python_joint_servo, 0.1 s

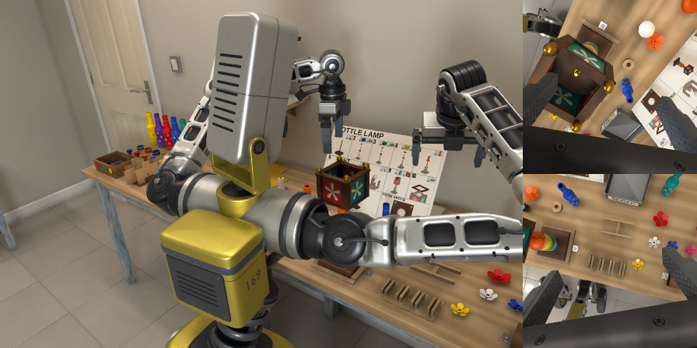R joints 153 78 -106 118 -68 101 -153, 345 -319 396, 41 11 -91, 28 -96 0, 110. L joints 125 5 -99 68 -55 98 -17, 437 -18 368, 0 0 -100, 99 16 0, 110. Torso joints 359. Base. Camera -498 -443 770, 73 53 -43, 55 -83 -10
right.servo_j([2.664, 1.366, -1.857, 2.062, -1.185, 1.758, -2.664])
right.gripper.move(0.110)
left.servo_j([2.190, 0.082, -1.720, 1.189, -0.967, 1.718, -0.302])
left.gripper.move(0.110)
torso.move(0.359)
base.move(0.000, 0.000, 0.000)

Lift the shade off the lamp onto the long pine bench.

left.servo_j([2.190, 0.034, -1.660, 1.251, -0.964, 1.703, -0.387])
